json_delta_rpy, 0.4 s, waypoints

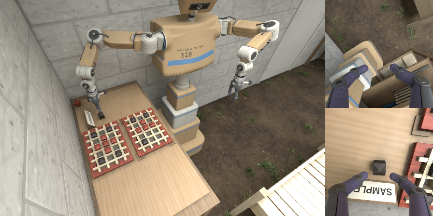R 7 -664 886, 0 0 -100, 99 11 0, 45, tips 0 -31 146, 0 31 146. L 367 143 977, 0 0 -100, 88 -47 0, 45, tips 0 31 146, 0 -31 146. Base. Camera 874 -635 1718, -61 32 -73, 45 89 1

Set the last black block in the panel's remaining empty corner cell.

{"right": {"position": {"x": 1.4, "y": -0.1, "z": -36.4}, "rotation": {"roll": -0.5, "pitch": 0.2, "yaw": 0.5}, "grip": 0.35, "index": {"index_x": 0.0, "index_y": 0.4, "index_z": 0.0}}, "left": {"position": {"x": -0.1, "y": 0.3, "z": 0.0}, "thumb": {"thumb_x": 0.0, "thumb_y": 0.1, "thumb_z": 0.0}, "index": {"index_x": 0.0, "index_y": -0.3, "index_z": -0.3}}, "base": {"forward": -0.1, "left": -0.1, "turn_left": 0.0}}
